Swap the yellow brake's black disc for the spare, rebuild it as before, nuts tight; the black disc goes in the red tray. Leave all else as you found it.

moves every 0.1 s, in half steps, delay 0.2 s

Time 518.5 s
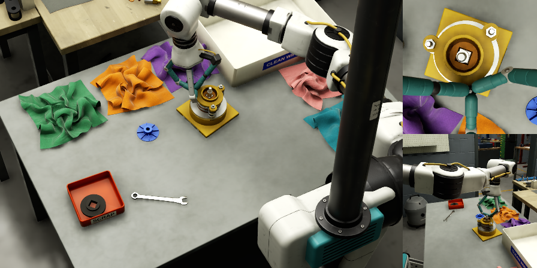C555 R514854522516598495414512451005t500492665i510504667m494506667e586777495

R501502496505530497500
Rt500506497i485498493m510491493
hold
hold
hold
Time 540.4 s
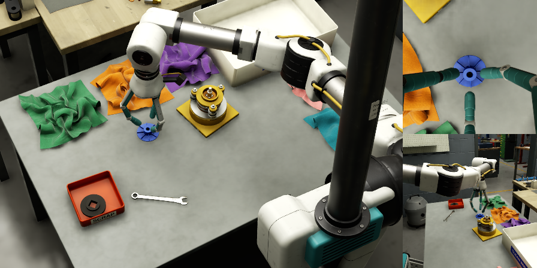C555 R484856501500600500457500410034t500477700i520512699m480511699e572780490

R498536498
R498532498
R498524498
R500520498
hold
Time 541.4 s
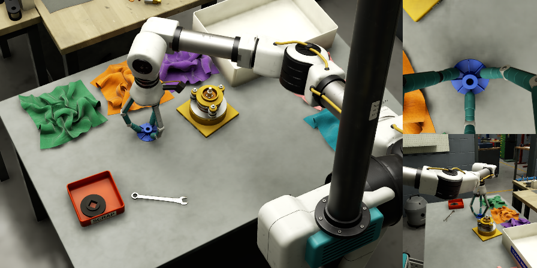C555 R483863501500600500457500410033t500477700i520512699m480511699e572783488

R500500498t500505500i496498500m504498500
Rt500505500i496498500
Rt500501500i496497500
Ri500499500m503498501
hold
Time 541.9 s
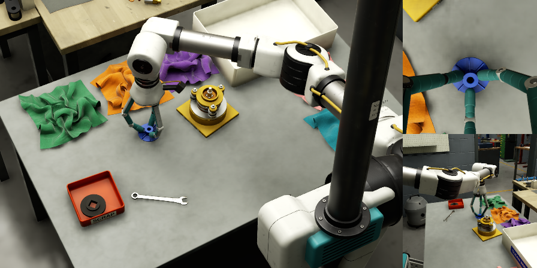C555 R483863501500600500457500410020t500484700i515510700m486508699e572784488

Rm504498500
Rm505497500
hold
Rt500503499i497499499m500499500
Rt500507498i491496497m504498498
Rt500511496i486493495m509495496
Rt500510497
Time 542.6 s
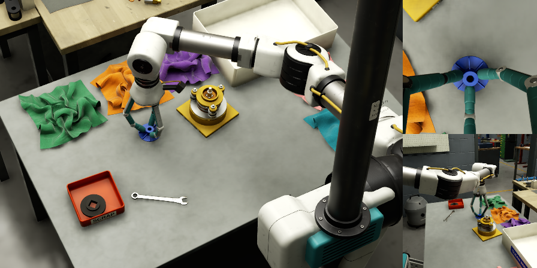C555 R483863501500600500457500410019t500483700i516509700m490506699e572784488

Rt500508498
Ri488493496m509495497
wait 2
R498488498
R498472498
R498444498t500507498i490493497m509497498
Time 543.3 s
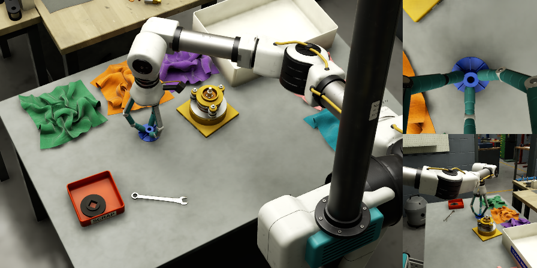C555 R484863501500600500457500410017t500485699i515509700m490506699e572784488

R500418498
R500400498m509497497
R502388498t500506498
R512388503
R527396510t500505499i491495497m506497498
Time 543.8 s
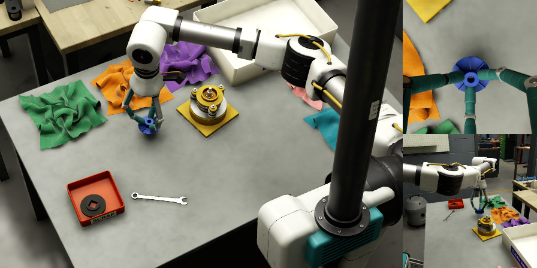C555 R483852501500600500457500410017t500485699i516509700m490506699e572778490

R547420518
R564444526i490495497
R582468536i490495496
R593484541
R601494544
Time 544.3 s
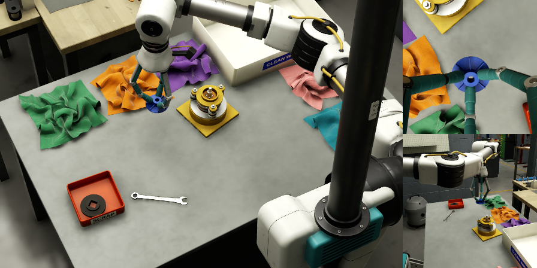C555 R490833504500600501457500410017t500485700i516509700m490506699e579770494

R605498545
R605500545
R601502542
R585510535
R564516526
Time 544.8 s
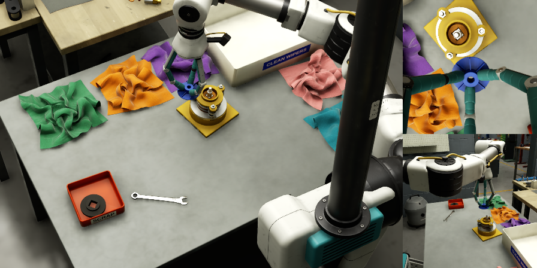C555 R510832514500600501457500410017t500485700i515509700m490506699e598770499

R538514514
R519508506
hold
Rt500505498m507498498
hold
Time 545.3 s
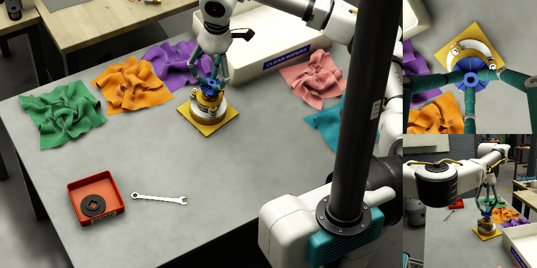C555 R523834519500600500457500410017t500485700i515509700m490506699e610771499

R498498498
hold
hold
R497496497
hold
hold
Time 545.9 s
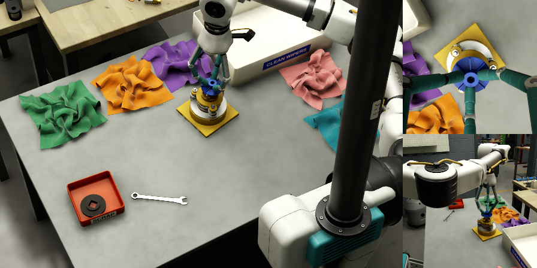C555 R523835519500600500457500410017t500485699i515509700m490506699e610771499

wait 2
R496500499
R494502499
R494506499m508499497
R496510499
R498512498
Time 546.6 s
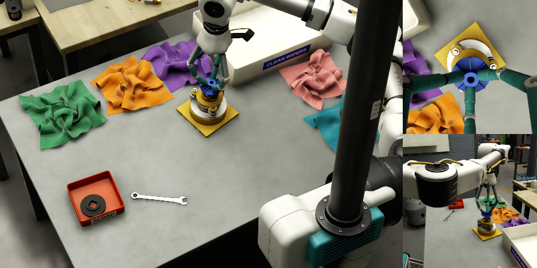C555 R523835519500600500457500410017t500485699i515509700m490506699e609771499

R498514498
R498512498
R498512498
R498512498
R500512498
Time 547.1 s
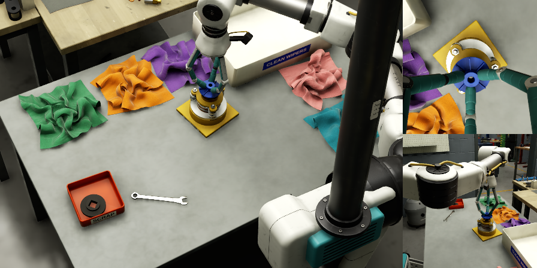C555 R522838519500600500457500410017t500485699i516509700m490507699e609772499

R500512498
R500514498
R500518498i489495497m508497498
R500522498t500506498i488495497m509497498
Rt500507498i487495496m509496498
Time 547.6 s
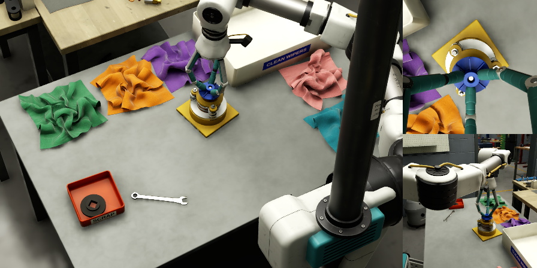C555 R522840520500600500457500410017t500485699i516509699m491507698e609773499

Ri486495496
Rt500508498i487494496m508494498
hold
hold
R500508498
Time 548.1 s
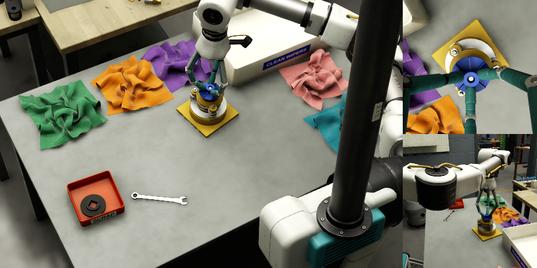C555 R522840519499600500457500409017t500485699i517508699m491506697e609774499

R500500498
R500498498
Rt500506498i490495497m506496498
R500498498t500502499i497498499m502498499
R500494498t500499500i501500500m500500499
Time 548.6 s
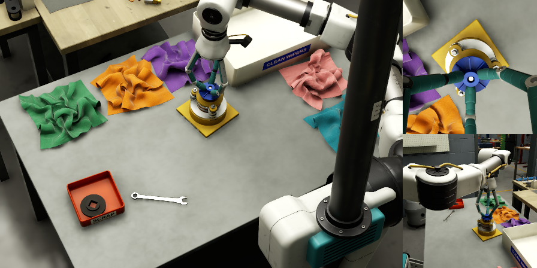C555 R522840519500600500457500409017t500485699i516508699m491506698e609774499

R500478498t500499500i501500500m499501500
R500456498t500498500i502500500m499501500
R498432498t500498500i502501500m499501500
R499418496t500494500i505503500m494504500
R499414496t500489500i509506500m488507501
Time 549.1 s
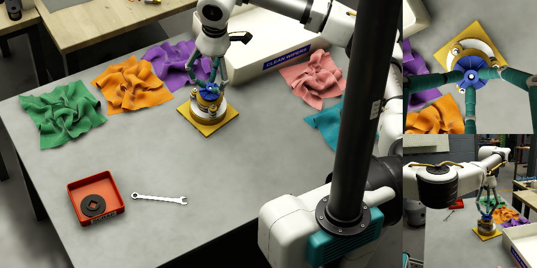C555 R522836520500600500457500410021t500483699i518509699m489507698e609772499

R498412498t500485500i512508500m483509501
R498420498t500485500i512508500m484508501
R498430498i506505500
R499456496i502502500
R499476496m498501500
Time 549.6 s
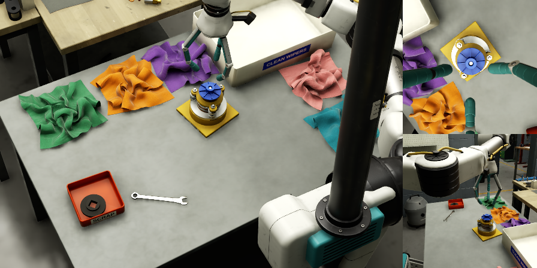C555 R522819520500600500457500410060t500463699i533519700m470518699e608764500

hold
hold
hold
hold
hold
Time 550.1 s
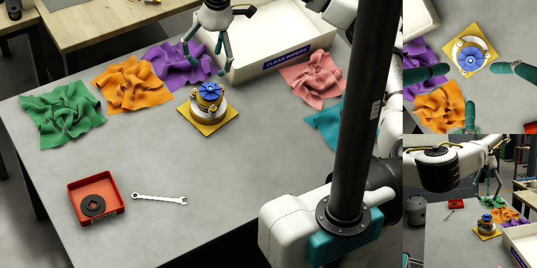C555 R522815519500600500457500410064t500461699i534520700m467519699e607762500

hold
hold
hold
hold
hold
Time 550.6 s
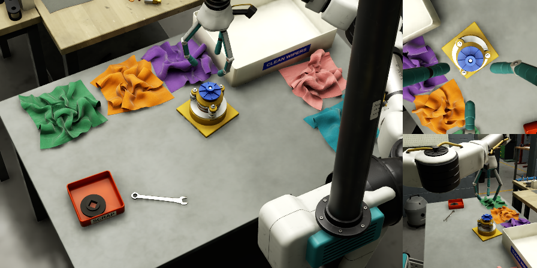C555 R522815519500600500457500410065t500461699i534520700m467519699e607762500

done
